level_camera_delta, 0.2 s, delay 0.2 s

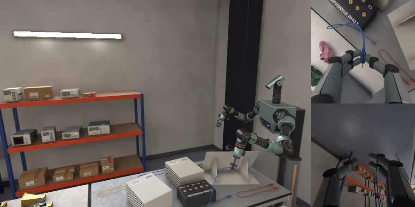R 708 688 2079, -40 91 14, -17 8 -98, 24, tips 0 -21 145, 12 20 146, -12 20 146. L 503 673 1131, -22 98 -1, 53 12 84, 6, tips 0 11 144, 12 -11 146, -12 -12 146. Base. Camera 939, 0 19 98, 100 2 0

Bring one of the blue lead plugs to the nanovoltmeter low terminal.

R500500500500500500501t500500500i500500501m500500501 L492409499483563519494t500478489i500519491m500518492 B500500500
